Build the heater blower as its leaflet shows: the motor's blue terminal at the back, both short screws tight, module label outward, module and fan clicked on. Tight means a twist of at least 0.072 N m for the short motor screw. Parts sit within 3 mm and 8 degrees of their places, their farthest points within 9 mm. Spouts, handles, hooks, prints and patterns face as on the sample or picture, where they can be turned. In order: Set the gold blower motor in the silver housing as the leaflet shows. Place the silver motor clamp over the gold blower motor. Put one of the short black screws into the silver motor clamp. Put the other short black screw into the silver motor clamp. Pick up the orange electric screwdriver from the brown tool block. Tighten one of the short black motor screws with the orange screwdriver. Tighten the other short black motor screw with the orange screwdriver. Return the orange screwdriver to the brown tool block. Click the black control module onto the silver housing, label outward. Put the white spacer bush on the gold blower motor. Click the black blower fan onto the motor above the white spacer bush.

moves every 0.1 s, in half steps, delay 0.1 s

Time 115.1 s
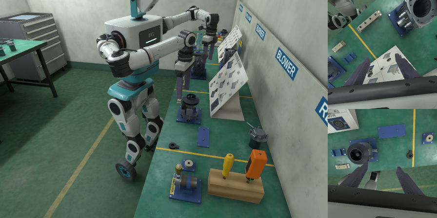C536 R525626456500600500456500410090e461572420 L576627567500600500562500578080e555564639

hold
hold
hold
hold
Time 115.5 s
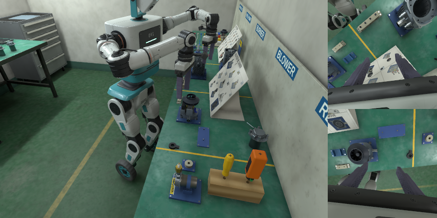C536 R525626456500600500456500410090e461572420 L576627567500600500562500578080e555564639

hold
hold
hold
hold
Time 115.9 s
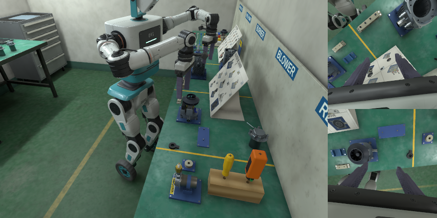C536 R525626456500600500456500410090e461572420 L576627567500600500562500578080e555564639

done
